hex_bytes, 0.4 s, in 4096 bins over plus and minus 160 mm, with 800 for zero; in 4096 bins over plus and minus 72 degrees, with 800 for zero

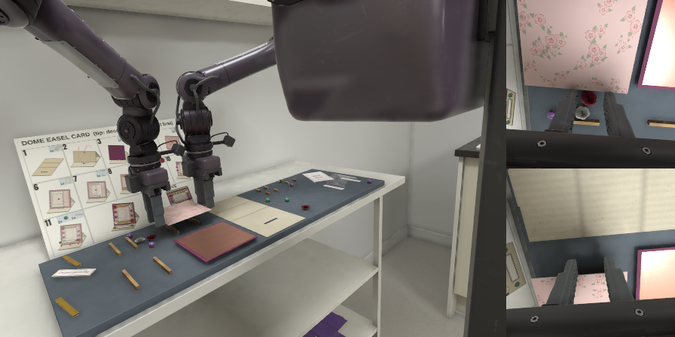R -144 258 734, -1 100 0, 65 1 -76, 30. L -244 259 645, 1 100 1, 66 0 -75, 30. Base. Camera 1221, -2 24 97, 100 8 0

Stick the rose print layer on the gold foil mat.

80FACE7898007F9802B9380FADA785800800800BA9800800800
